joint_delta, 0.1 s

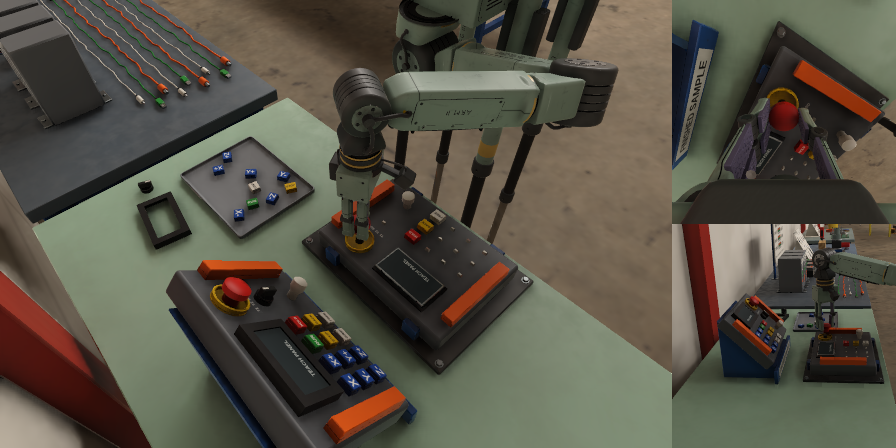R joints -86 105 74 113 69 98 -149, 605 185 110, 0 -1 -100, -88 -47 1, 35. Torso joints 572. Base. Camera 962 545 716, -41 -49 -77, -74 67 -3

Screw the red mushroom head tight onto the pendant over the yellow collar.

R500499505499506498500465 B500500500
